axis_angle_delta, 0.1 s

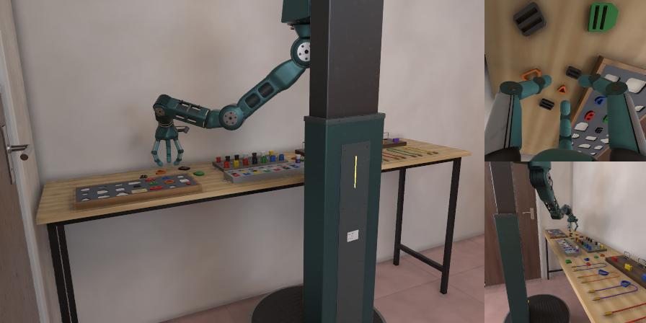R 457 403 65, 0 1 -100, -94 33 1, 51, tips 0 -34 153, 29 17 152, -29 17 152. Base. Camera -1043 831 426, 87 -44 -24, -46 -89 -3

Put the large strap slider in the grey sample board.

position: 4.1 -4.7 -0.2; rotation: -0.04 -0.01 -1.00 19.0; gripper: 5.2; thumb: 0.0 0.0 0.0; index: 0.0 0.1 0.0; middle: -0.1 0.1 0.0
base: 0.0 0.0 0.0
